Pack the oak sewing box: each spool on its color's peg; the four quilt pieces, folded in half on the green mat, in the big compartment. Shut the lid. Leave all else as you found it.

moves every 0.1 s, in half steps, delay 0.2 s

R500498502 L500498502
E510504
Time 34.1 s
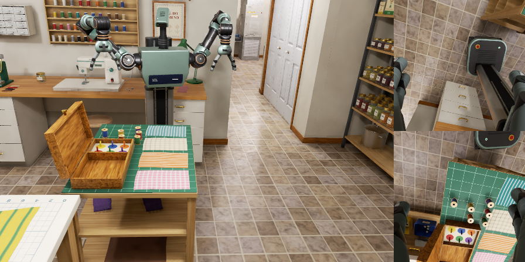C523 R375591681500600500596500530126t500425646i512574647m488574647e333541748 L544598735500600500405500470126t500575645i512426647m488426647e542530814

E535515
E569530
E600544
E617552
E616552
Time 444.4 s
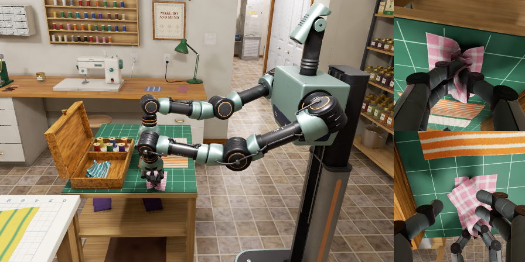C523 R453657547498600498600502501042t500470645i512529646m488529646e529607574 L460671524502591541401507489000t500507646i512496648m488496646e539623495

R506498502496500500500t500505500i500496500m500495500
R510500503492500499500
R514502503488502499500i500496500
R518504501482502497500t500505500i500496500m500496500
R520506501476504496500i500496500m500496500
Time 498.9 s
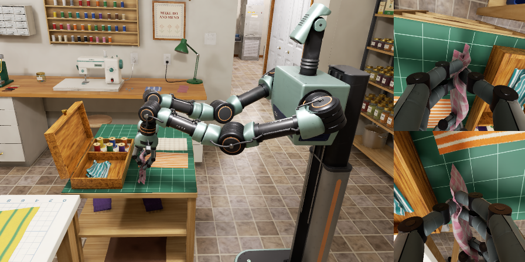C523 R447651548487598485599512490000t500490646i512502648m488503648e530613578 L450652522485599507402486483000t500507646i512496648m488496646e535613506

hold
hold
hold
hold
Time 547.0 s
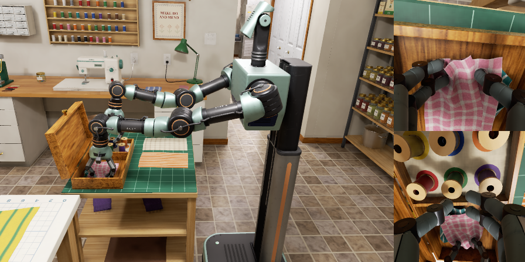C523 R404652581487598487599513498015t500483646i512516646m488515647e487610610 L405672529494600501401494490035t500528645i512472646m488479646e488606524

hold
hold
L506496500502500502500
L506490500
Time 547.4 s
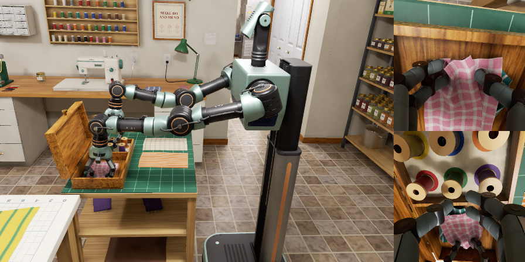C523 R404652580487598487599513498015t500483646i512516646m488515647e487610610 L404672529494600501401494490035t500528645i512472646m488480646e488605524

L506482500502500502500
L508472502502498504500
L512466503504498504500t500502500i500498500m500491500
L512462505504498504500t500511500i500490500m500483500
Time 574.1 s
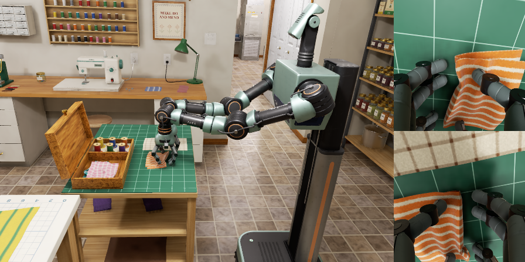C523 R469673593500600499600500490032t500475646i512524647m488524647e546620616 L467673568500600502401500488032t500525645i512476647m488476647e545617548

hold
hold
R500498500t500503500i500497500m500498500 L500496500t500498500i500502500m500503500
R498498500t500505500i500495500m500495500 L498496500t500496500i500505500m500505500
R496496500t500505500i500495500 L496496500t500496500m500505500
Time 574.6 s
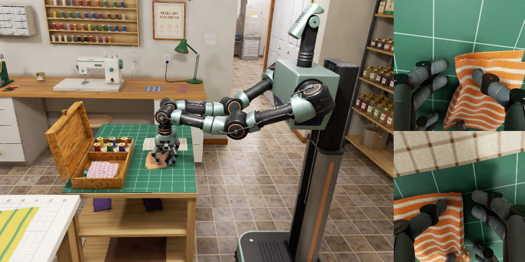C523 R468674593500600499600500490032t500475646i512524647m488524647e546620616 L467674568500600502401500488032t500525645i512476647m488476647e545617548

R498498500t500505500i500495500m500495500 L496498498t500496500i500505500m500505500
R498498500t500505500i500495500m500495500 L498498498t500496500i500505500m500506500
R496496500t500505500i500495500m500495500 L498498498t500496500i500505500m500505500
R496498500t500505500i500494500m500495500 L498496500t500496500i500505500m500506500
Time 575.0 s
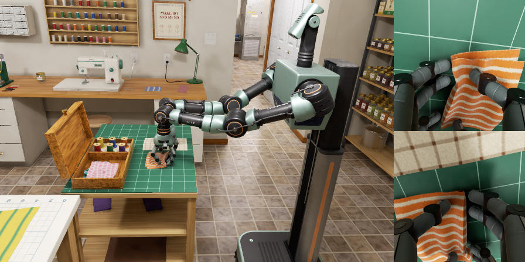C523 R467674593500600499600500490022t500480646i512519647m488519647e544618616 L466674568500600502401500488023t500521645i512481647m488481647e544614547

R496498502t500505500i500494500m500495500 L498496500t500496500i500505500m500506500
R498498500t500505500i500494500m500495500 L498498500t500496501i500505500m500506500
R498498500t500505500i500494500m500495500 L496496498t500496501i500505500m500506500
R498496500t500505500i500494500m500495500 L498498498t500495500i500505500m500506500
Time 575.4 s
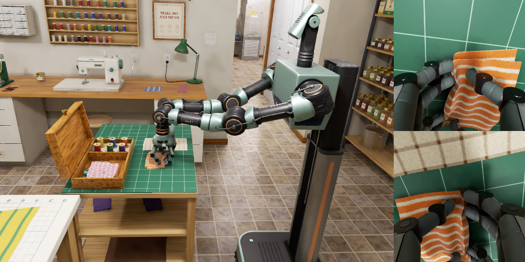C523 R466674593500600499600500490010t500486646i512513647m488514647e543616617 L465674568500600502401500488012t500516645i512486647m488488647e542612547

R498496500t500505500i500494500m500494500 L498496498t500494500i500505500m500506500
R500498500t500505500i500494500m500494500 Lt500494500i500505500m500506500
Rt500505500i500494500m500494500 Lt500495500i500506500m500506499
Rt500506499i500494499m500493499 L506498498t500494500i500506500
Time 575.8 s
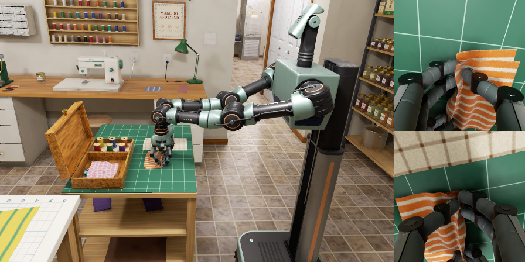C523 R464674593500600499600500490000t500492646i512506647m488508647e541613617 L463674568500600502401500488001t500511646i512492647m488494647e540606546

Rt500505498i500494498m500495498 Lt500495499i500507499
Rt500511495i500489495m500490496 Lt500492497i500507497m500508497
Rt500516492i500485493m500487494 Lt500487494i500511495m500512495
Rt500517492m500486494 Lt500483491i500514493m500515493
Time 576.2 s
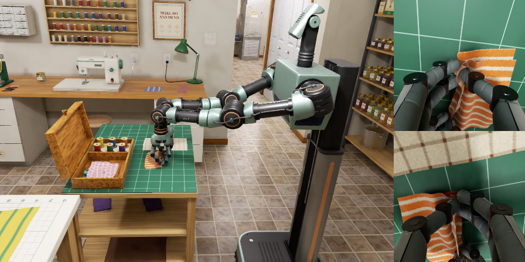C523 R464674593499600498600500490000t500493647i512505649m488506648e541612617 L463673568500600502401500488000t500509647i512494649m488495648e540605546

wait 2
Lt500484492i500513494
Rt500515492i500487493m500489494
R504498502t500503496i500499497m500500497
R502496502t500486499i500516499m500515499
R502494502t500479499i500521499m500519499 L506498498
R502490500t500478500i500522500m500521500
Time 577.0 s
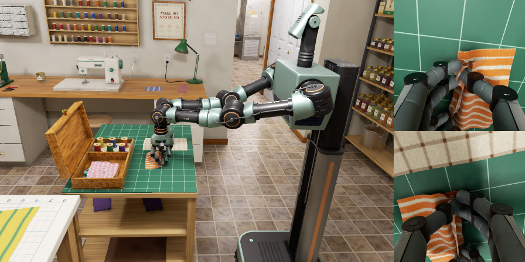C523 R464674593500600498600500490000t500493646i512505648m488506647e541612617 L463673568500600502401500488000t500507647i512495648m488496648e540605546

R502490500t500488500m500513500 L506498498
R502488498i500506500 L506496498
R502490500m500502500 L506494498
R502490500498498500500
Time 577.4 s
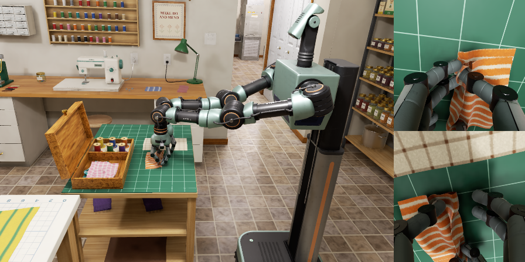C523 R464673593500600499600500490037t500472645i512526647m488526646e541612617 L463673568500600502401500488000t500507646i512495648m488496648e540605546

R502492500 L506492498
R500492500 L508492500
R500492498 L508492500
R500490498
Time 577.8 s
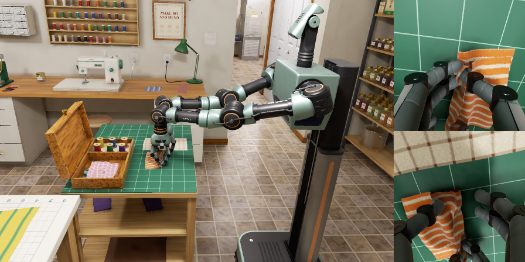C523 R463671593500600498600500491040t500471645i512528647m488528646e540611617 L462673567500600502401500488000t500507646i512495648m488496648e540606546

R500494498 L506492498
R500494500
hold
L506496498
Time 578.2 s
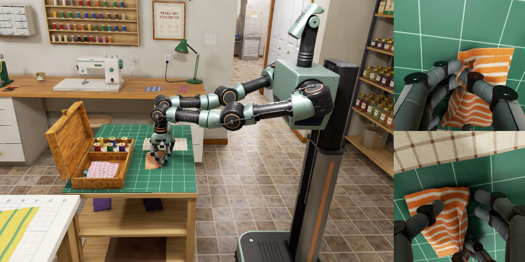C523 R462670592500600498600500491040t500471645i512528647m488528646e538607618 L463672568500600502401500488000t500507646i512495648m488496648e540607546

R506496500
hold
hold
hold
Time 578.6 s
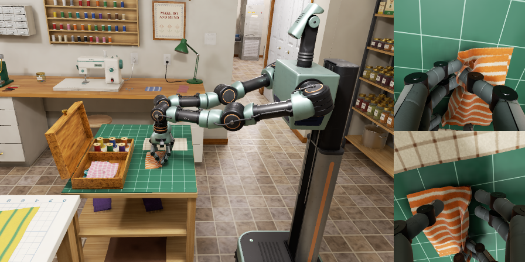C523 R462670592500600498600500491040t500471645i512528647m488528646e538605618 L463672567500600502401500488000t500507646i512495648m488496648e540607546

hold
L506496500
R508496502 L508496498
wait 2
R506496502 L506496500
hold
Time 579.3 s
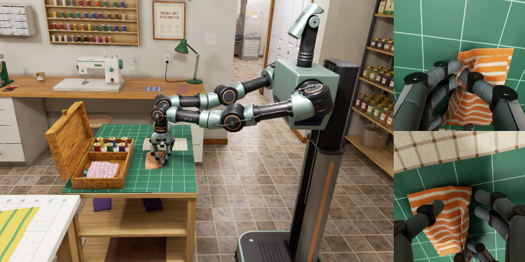C523 R462670592500600498600500491040t500471645i512528647m488528646e538606618 L463672567500600502401500488000t500507646i512495648m488496648e541608546

hold
R508500502
R508500502500502500500
R510502500
R512504498
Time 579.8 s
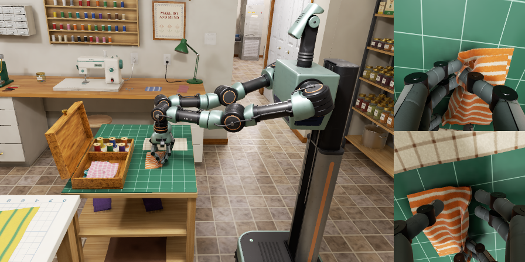C523 R462670592500600498600500491040t500471645i512528647m488528646e538607618 L463671567500600502401500488000t500507646i512495648m488496648e541608546

R512508498500502502500
R510510500
R508510500
R506508500
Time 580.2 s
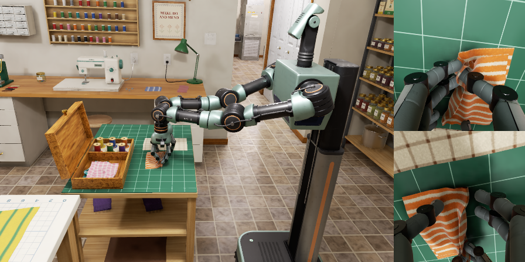C523 R463672592499600498599501489040t500471645i512528647m488528646e540610617 L463671567500600502401500488000t500507646i512495648m488496648e541608546

R506506500
hold
hold
hold
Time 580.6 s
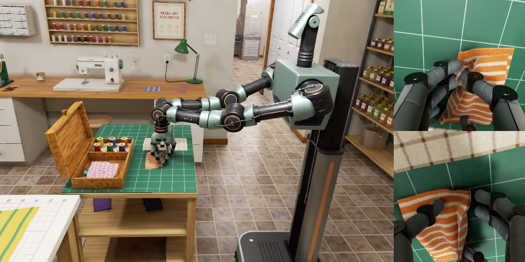C523 R463674592499600498599501489040t500471645i512528647m488528646e540611617 L463671567500600502401500488000t500507646i512495648m488496648e541608546

R502498502t500505500i500495500m500495500
hold
R502496502500500502500t500505500i500495500
R502496500t500505500i500495500m500495500
R502496500t500505500i500495500m500495500
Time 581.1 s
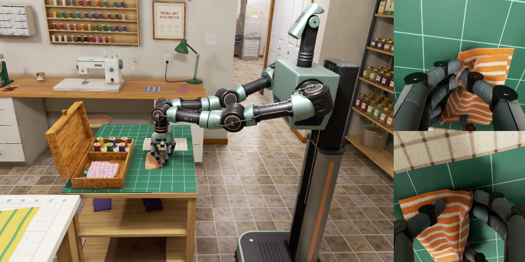C523 R463674592499600498599501489033t500474645i512525647m488525646e540610617 L463671567500600502401500488000t500507646i512495648m488496648e541608546

R502496500500500502500t500505500i500495500
R500496500t500505500i500495500m500495500
R502498500t500505500i500495500m500495500
R502496502500500502500t500505500i500495500
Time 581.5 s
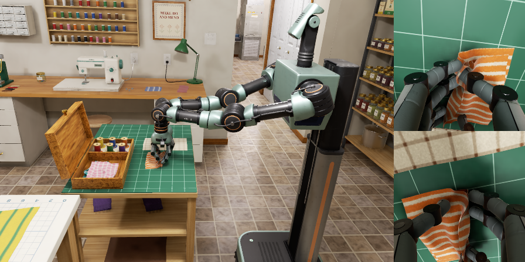C523 R462674592498600498599502489022t500480645i512519647m488520646e540610617 L463671567500600502401500488000t500507646i512495648m488496648e541608546

R502498502t500505500i500495500m500495500
Rt500505500i500495500m500495500
R502496502502500502500t500505500i500494500m500495500
R502498502t500505500i500494500m500495500
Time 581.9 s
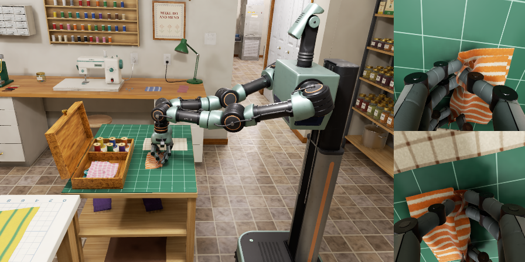C523 R462674592497600498599503489011t500486645i512514647m488515647e540609617 L463671567500600502401500488000t500507646i512495648m488496648e541608546

R502498500500500502500t500505500i500494500m500495500
Rt500505500i500494500m500495500
Rt500505500i500494500m500495500
Rt500505500i500494499m500494500
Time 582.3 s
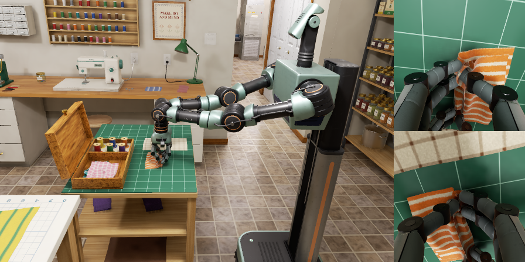C523 R461674592496600498599504489000t500492645i512507647m488509647e539608617 L463671567500600502401500488000t500507646i512495648m488496648e541608546

Rt500506499m500493499
Rt500502499i500496499m500492499
Rt500509496i500491497m500493497
Rt500514494i500487495m500489495
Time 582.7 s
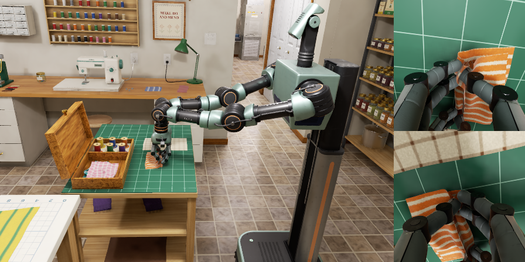C523 R461673591496600498599504489000t500493647i512506648m488507649e539608617 L463671567500600502401500488000t500507646i512495648m488496648e541608546

Rt500518491i500485493m500487493
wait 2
R504498502
R504496500 L504496498
R506494500 L504494498
R506490500 L506492500
R506488500 L506490500
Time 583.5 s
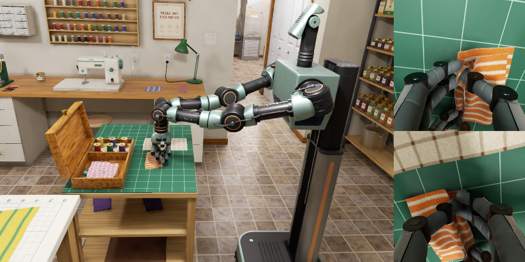C523 R461673592496600498599504489000t500494647i512504648m488506648e539608617 L463671567500600502401500488000t500507646i512495648m488496648e541608546

R506484502 L506490500
R508484502500502500500 L506488498500502502500
R506486500 L506490498
R506488500 L506492500
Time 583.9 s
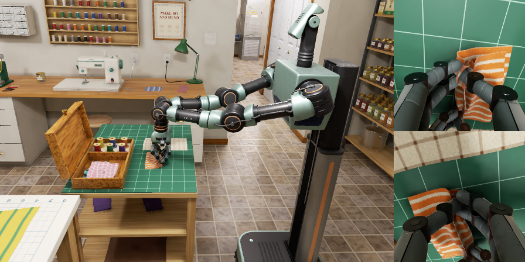C523 R461671591496600498599504489000t500494647i512504648m488506647e540609617 L463670567500600502401500488000t500507646i512495648m488496648e541608547

R504488500 L506490500
R506490502
L504496500
L504496500
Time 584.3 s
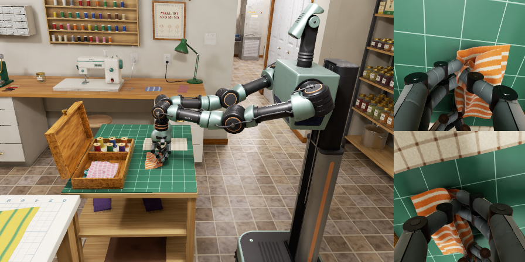C523 R461669591496600498599504488000t500494647i512504648m488506647e540610617 L463668567499600502401499489000t500507646i512495648m488496648e542610547

hold
R504496500
hold
hold
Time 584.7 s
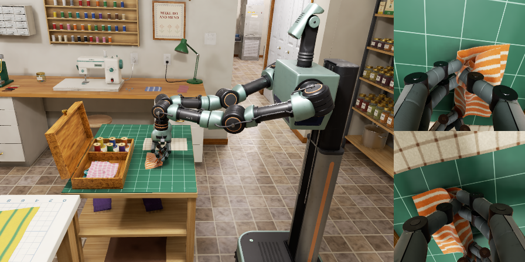C523 R461669592496600498599504488000t500494647i512504648m488506647e540610617 L463668567499600502401499489000t500507646i512495648m488496648e542610547

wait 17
R504498500500500502500
hold
hold
hold
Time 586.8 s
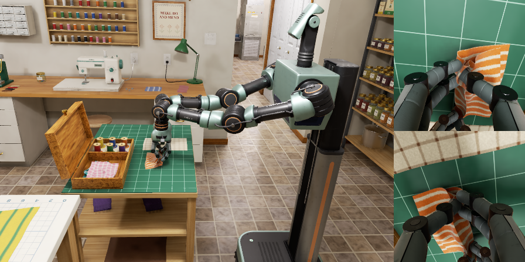C523 R461669591495600498599504488000t500494647i512504648m488506647e540610617 L463668567499600502401499489000t500507646i512495648m488496648e542610547

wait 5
Rt500515492i500487494m500489495
Rt500504496i500498497m500498498
Rt500489498i500512498m500511499
Rt500482499i500517498m500517499
Rt500482500i500519500m500517500
Rt500490500i500512500m500510500
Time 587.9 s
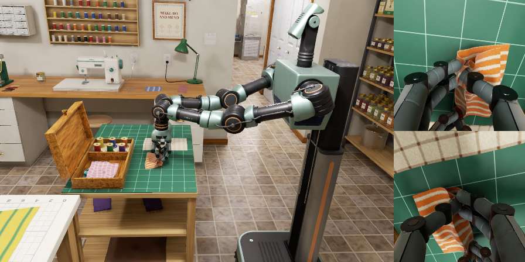C523 R461669591495600498599505488000t500492645i512506647m488507646e540610616 L463668567499600502401499489000t500507646i512495648m488496648e542610547

Ri500505500
Ri500501500
hold
hold
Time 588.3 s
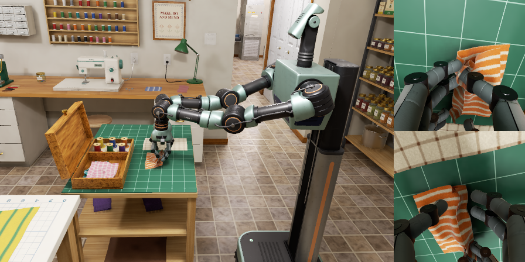C523 R461669591495600498599505488030t500476645i512523646m488523646e540610616 L463668567499600502401499489000t500507646i512495648m488496648e542610547

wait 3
R506498502
R506500500
R504504500500498500500
R504508498 L504494500
R504508500500496500500
R504508498 L506494500
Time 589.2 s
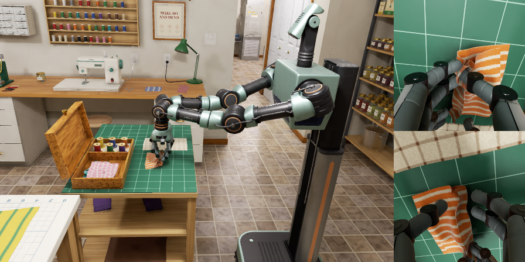C523 R461669591495600498599504489030t500476645i512523646m488523646e540610616 L463668567499600502401499489000t500507646i512495648m488496648e542610547

R502508500500498502500 L506494498
R504506500500498502500
R504504500 L504496498
hold
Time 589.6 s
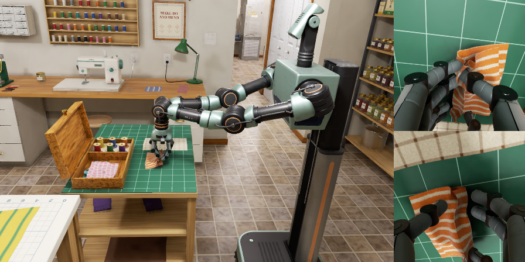C523 R461672591495600498599505491030t500476645i512523646m488523646e540609617 L463667567499600502401499489000t500507646i512495648m488496648e542610547

hold
hold
R508500502t500504500i500496500m500496500
R510502502498500498500
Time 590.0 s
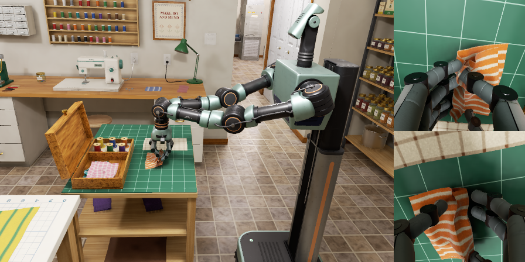C523 R460673591495600498600505492030t500476645i512523646m488523646e540609617 L463667567499600502401499489000t500507646i512495648m488496648e542610547

R512502500i500496500m500496500
R510498500500500498500t500504500i500496500m500496500
R510500500i500496500m500496500
R508498502500500498500t500504500i500496500m500496500
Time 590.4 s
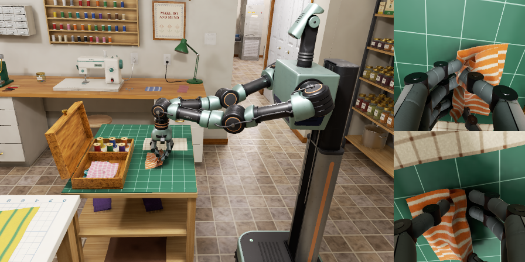C523 R461673591496600497600504491023t500479645i512520646m488520646e540610617 L463667567499600502401499489000t500507646i512495648m488496648e542610547

R510498502t500504500i500496500m500496500
R510496502500500498500i500496500m500496500
Rt500504500i500496500m500496500
R506496500t500504500i500495500m500496500
